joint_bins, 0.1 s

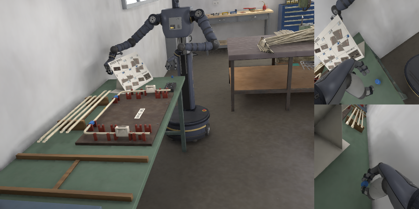R joints 11 51 -4 80 43 -55 12, 542 -541 901, 0 0 -100, 96 -27 0, 11, tips 15 32 124, 24 58 126, 6 59 125, -10 43 56, -22 42 51. L joints 32 31 -60 108 58 -63 -25, 392 8 887, 0 0 -100, -12 99 0, 38, tips 15 -20 124, 23 -74 125, 7 -74 126, -10 -40 66, -21 -39 59. Torso joints 801. Base. Camera 2790 750 1562, -86 -34 -37, -32 94 -11

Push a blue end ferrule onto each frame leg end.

128 128 128 128 128 128 128 0 128 128 128 128 128 128 128 128 128 128 128 128 128 128 128 126 127 127 125 127 131 126 101 128 128 128 128 128 128 128 128 128 128 128 128 128 128 128 128 128 128 128
